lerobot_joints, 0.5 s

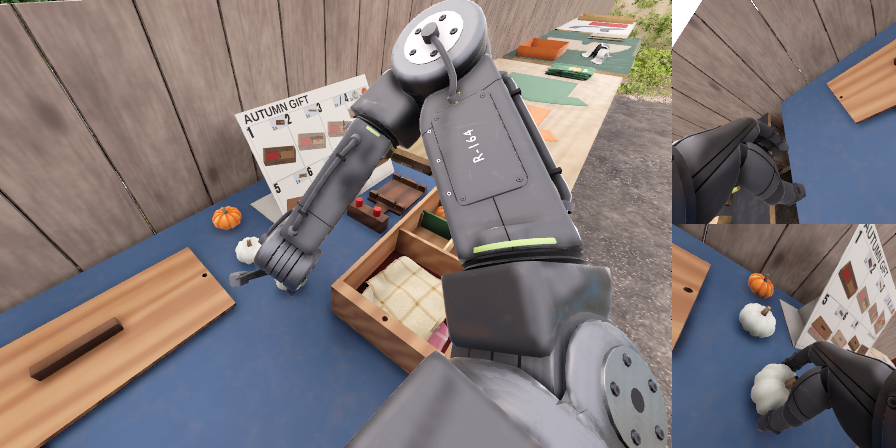R joints -54 146 34 135 53 -71 138, 435 -203 31, 3 -2 -100, 85 -52 3, 64, tips 13 3 106, 20 80 107, 5 79 106, -8 35 47, -18 35 43. L joints 87 127 -65 138 86 -74 38, 283 458 191, 0 0 -100, -92 -40 0, 44, tips 13 -11 105, 17 -67 105, 3 -68 105, -11 -68 102, -24 -70 92. Torso joints 613. Base. Head -40 43. Camera 115 -53 488, 56 -47 -68, -64 -76 0
{"right_j1.pos": -54.3, "right_j2.pos": 146.3, "right_j3.pos": 33.5, "right_j4.pos": 135.2, "right_j5.pos": 53.3, "right_j6.pos": -71.1, "right_j7.pos": 138.2, "right_grip.pos": 80, "right_thumb_x.pos": 13.0, "right_thumb_y.pos": 2.7, "right_thumb_z.pos": 105.6, "right_index_x.pos": 19.5, "right_index_y.pos": 80.4, "right_index_z.pos": 106.8, "right_middle_x.pos": 4.9, "right_middle_y.pos": 78.9, "right_middle_z.pos": 105.7, "right_ring_x.pos": -8.1, "right_ring_y.pos": 34.9, "right_ring_z.pos": 47.0, "right_little_x.pos": -18.2, "right_little_y.pos": 34.8, "right_little_z.pos": 42.8, "left_j1.pos": 87.3, "left_j2.pos": 127.0, "left_j3.pos": -65.5, "left_j4.pos": 138.4, "left_j5.pos": 85.8, "left_j6.pos": -73.7, "left_j7.pos": 37.7, "left_grip.pos": 55, "left_thumb_x.pos": 12.7, "left_thumb_y.pos": -10.8, "left_thumb_z.pos": 104.5, "left_index_x.pos": 17.5, "left_index_y.pos": -67.4, "left_index_z.pos": 105.4, "left_middle_x.pos": 3.0, "left_middle_y.pos": -68.1, "left_middle_z.pos": 105.2, "left_ring_x.pos": -10.7, "left_ring_y.pos": -68.0, "left_ring_z.pos": 102.0, "left_little_x.pos": -23.6, "left_little_y.pos": -69.9, "left_little_z.pos": 92.1, "t1.pos": 612.6, "forward.pos": 0.0, "left.pos": 0.0, "turn_left.pos": 0.0, "pan.pos": -40.2, "tilt.pos": 42.9}

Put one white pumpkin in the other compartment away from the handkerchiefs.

{"right_j1.pos": -42.7, "right_j2.pos": 142.5, "right_j3.pos": 35.3, "right_j4.pos": 137.5, "right_j5.pos": 63.9, "right_j6.pos": -70.8, "right_j7.pos": 129.0, "right_grip.pos": 62, "right_thumb_x.pos": 14.4, "right_thumb_y.pos": 15.0, "right_thumb_z.pos": 105.7, "right_index_x.pos": 19.3, "right_index_y.pos": 75.9, "right_index_z.pos": 106.7, "right_middle_x.pos": 5.0, "right_middle_y.pos": 77.8, "right_middle_z.pos": 105.6, "right_ring_x.pos": -8.6, "right_ring_y.pos": 35.5, "right_ring_z.pos": 46.8, "right_little_x.pos": -18.0, "right_little_y.pos": 34.9, "right_little_z.pos": 42.6, "left_j1.pos": 87.3, "left_j2.pos": 127.0, "left_j3.pos": -65.5, "left_j4.pos": 138.4, "left_j5.pos": 85.8, "left_j6.pos": -73.7, "left_j7.pos": 37.7, "left_grip.pos": 55, "left_thumb_x.pos": 12.8, "left_thumb_y.pos": -10.6, "left_thumb_z.pos": 104.5, "left_index_x.pos": 17.4, "left_index_y.pos": -67.2, "left_index_z.pos": 105.4, "left_middle_x.pos": 3.0, "left_middle_y.pos": -67.8, "left_middle_z.pos": 105.2, "left_ring_x.pos": -10.7, "left_ring_y.pos": -68.1, "left_ring_z.pos": 102.0, "left_little_x.pos": -23.5, "left_little_y.pos": -69.9, "left_little_z.pos": 92.1, "t1.pos": 612.7, "forward.pos": -0.1, "left.pos": -0.1, "turn_left.pos": 0.0, "pan.pos": -40.1, "tilt.pos": 42.9}
